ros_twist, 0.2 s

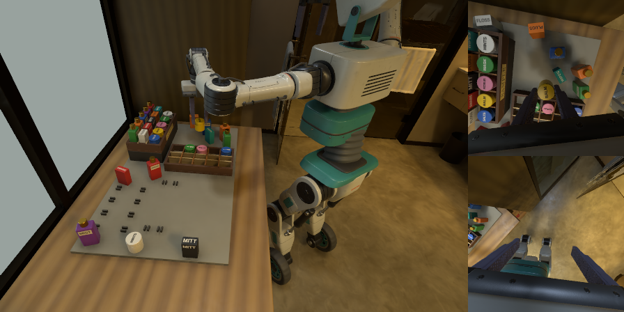R 362 -87 442, 0 0 -100, 0 -100 0, 128. L 356 470 140, 1 0 -100, -31 -95 0, 41. Base. Camera -470 880 664, 64 -47 -61, -55 -83 6

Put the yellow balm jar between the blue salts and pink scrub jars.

right_twist: {linear: {x: 0.000, y: 0.000, z: 0.000}, angular: {x: 0.00, y: 0.00, z: 0.00}}
right_gripper: {position: 0.128}
left_twist: {linear: {x: -0.115, y: -0.003, z: -0.014}, angular: {x: 0.00, y: 0.01, z: 1.23}}
left_gripper: {position: 0.038}
cmd_vel: {linear: {x: 0.000, y: 0.000}, angular: {z: 0.00}}
